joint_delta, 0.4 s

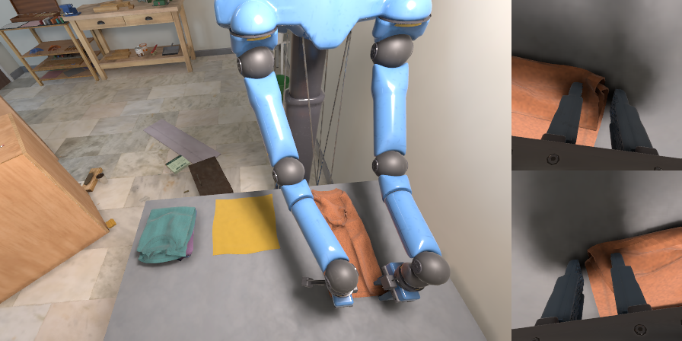R joints -15 44 45 11 -90 -74, 637 -21 817, -7 17 -98, -100 0 7, 32. L joints -6 39 54 10 -96 -83, 636 117 818, -7 -17 -98, 100 0 -7, 32. Torso joints 655. Base. Camera 843 -241 1643, -68 -1 -73, 6 100 -6

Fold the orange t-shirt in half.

R500499496500505499495 L500498496500506499495 B500500500
